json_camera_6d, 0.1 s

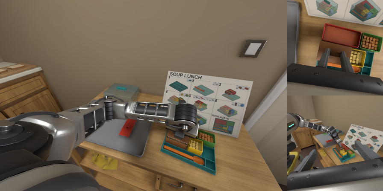R 371 153 54, -61 -31 73, 75 -52 40, 110. L 163 172 491, 18 54 82, 90 24 -35, 31. Base. Head 37 34. Camera 1304, 0 -83 -56
{"right": {"position": [0.371, 0.153, 0.054], "rotation": [-0.258, -0.792, -0.553, 0.753, -0.523, 0.399], "gripper": 0.110}, "left": {"position": [0.163, 0.172, 0.491], "rotation": [0.390, -0.807, 0.443, 0.903, 0.243, -0.354], "gripper": 0.031}, "base": [0.000, 0.000, 0.000], "head": [0.647, 0.595]}

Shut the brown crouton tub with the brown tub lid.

{"right": {"position": [0.372, 0.153, 0.055], "rotation": [-0.257, -0.792, -0.553, 0.753, -0.523, 0.399], "gripper": 0.110}, "left": {"position": [0.162, 0.182, 0.497], "rotation": [0.390, -0.806, 0.446, 0.903, 0.242, -0.354], "gripper": 0.016}, "base": [0.000, 0.000, 0.000], "head": [0.645, 0.595]}
